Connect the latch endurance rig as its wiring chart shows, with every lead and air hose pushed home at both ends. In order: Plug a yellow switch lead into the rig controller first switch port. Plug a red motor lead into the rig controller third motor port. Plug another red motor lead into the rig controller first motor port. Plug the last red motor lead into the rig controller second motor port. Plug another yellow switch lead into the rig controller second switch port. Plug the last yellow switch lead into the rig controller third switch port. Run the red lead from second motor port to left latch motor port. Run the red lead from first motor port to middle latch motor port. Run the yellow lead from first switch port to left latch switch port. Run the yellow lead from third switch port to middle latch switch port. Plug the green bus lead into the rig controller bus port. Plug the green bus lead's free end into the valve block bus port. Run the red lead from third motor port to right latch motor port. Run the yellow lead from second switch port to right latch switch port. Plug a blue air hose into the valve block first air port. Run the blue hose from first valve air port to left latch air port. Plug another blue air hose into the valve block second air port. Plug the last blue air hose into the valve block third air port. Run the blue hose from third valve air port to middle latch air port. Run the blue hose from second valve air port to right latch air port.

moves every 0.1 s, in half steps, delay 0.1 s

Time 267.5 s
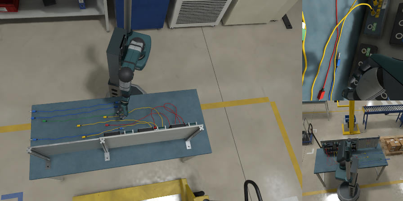C568 R480952390433567468559522422010t515529624i515565626m507544575e496818417

R400552521478542488500
R407548520479538489500
R419542518482532492500
R441530513486524494500
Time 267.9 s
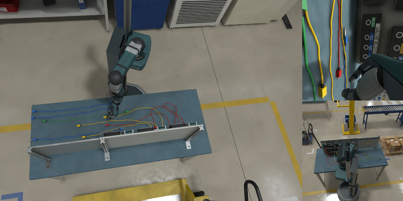C568 R460962395431569478534505406010t515529624i515565626m507544575e480833419

R471514507
hold
hold
hold
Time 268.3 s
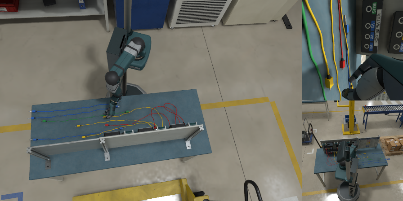C568 R455965396431569480527500404010t515529624i515565626m507544575e474838421

Rt500506500i501494500
hold
Rt500506500i501494500
Rt500501499
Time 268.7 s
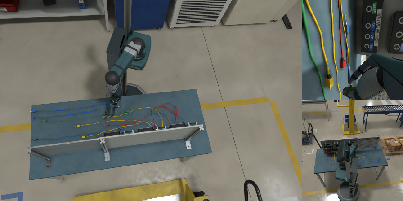C568 R455965396431569480527500404002t515534625i516560626m507544575e474838421

Rt500509497i501490497m500500498
Rt500502500i500498500m499500500
Rt500506498i501493497m500500499
Rt501513495i502486494m500500497
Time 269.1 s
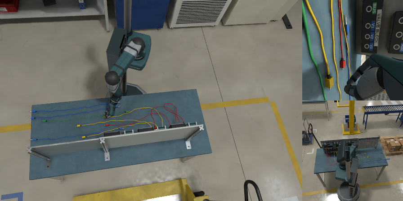C568 R455965396431569480527500404000t515539623i516554625m506544574e474838421

R485506498500504500500t500501500i500499500m500500501
R456516497500510500500i500499500m500500498
R445530496500512500500t500499500i500501500m500500497
R458542498500508500500t500498501i500503501m500500501
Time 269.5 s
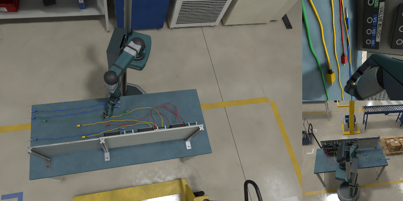C568 R449967396430569483523500403000t515540623i517552624m506544572e472840422

R477540499i499504501m500500502
R492520500500502500500
Rm500500502
hold
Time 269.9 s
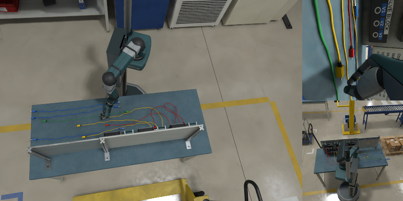C568 R445974396429569486520500402000t515538624i516556625m506544573e469846424

Rm500500501
R513500502500498500500
R537500504500492500500
R553500508500490500500
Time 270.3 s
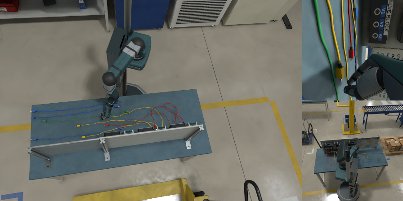C568 R447974396430569485521500402000t515538624i516556625m506543574e469846423

R556500508501488499500
R544500506
R521500502500496500500
hold
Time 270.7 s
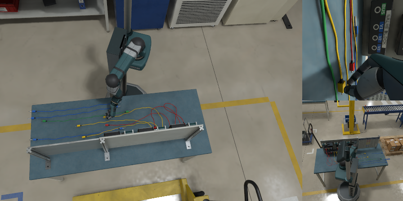C568 R457973397431570480528500404000t515538624i516556625m506543574e474847420

hold
R479500498500504500500
R458500493500508500500
R449498492500510500500
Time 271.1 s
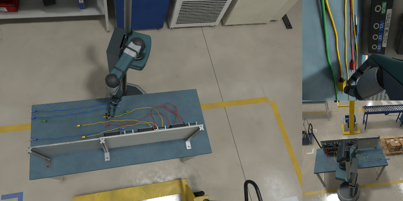C568 R454974397431570482526500403000t515538624i516556625m506543574e474847421

R454500494500508500500
R470500497500506500500
hold
hold
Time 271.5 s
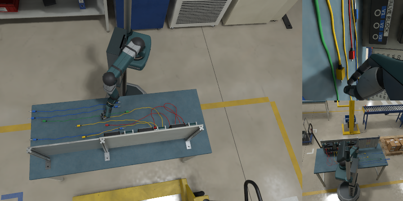C568 R446974396430570485521500402000t515538624i516556625m506543574e469846423

hold
R513500502499498501500t500497500i500502500
R525500504499496501500t500495500i499505500
R531500504500494500500t500495500
R531500504500494500500t500494500i499506500
